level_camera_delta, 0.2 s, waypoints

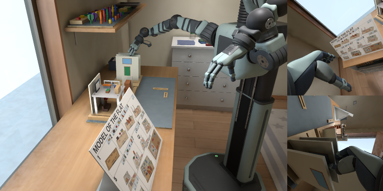R -101 513 1611, -56 83 0, -15 -10 -98, 1, tips 13 32 104, 20 46 106, 6 46 105, -8 35 49. L 232 297 671, 0 100 0, 94 0 34, 81, tips 13 10 103, 18 -89 104, 3 -89 105, -11 -90 102. Base. Camera 1458, -1 46 89, 100 1 0

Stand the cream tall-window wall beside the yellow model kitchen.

R500499500500500500499t501512496i499492497m499494497r500500500 L500500500 B500500500
